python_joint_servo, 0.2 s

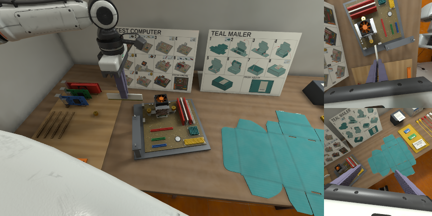R joints 120 56 -69 126 -72 107 -85, 369 -219 389, 42 2 -91, -34 -92 -18, 128. L joints 104 62 -101 108 99 -91 -24, 425 307 167, -4 -1 -100, -93 -36 4, 5. Torso joints 385. Base. Camera 141 31 529, 59 26 -77, 40 -92 0
right.servo_j([2.089, 0.984, -1.200, 2.191, -1.260, 1.872, -1.475])
right.gripper.move(0.128)
left.servo_j([1.813, 1.086, -1.755, 1.879, 1.719, -1.588, -0.415])
left.gripper.move(0.005)
torso.move(0.385)
base.move(0.000, 0.000, 0.000)

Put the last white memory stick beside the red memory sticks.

right.servo_j([2.090, 0.984, -1.199, 2.189, -1.259, 1.872, -1.477])
left.servo_j([1.803, 0.902, -1.756, 1.780, 1.739, -1.564, -0.624])
left.gripper.move(0.000)
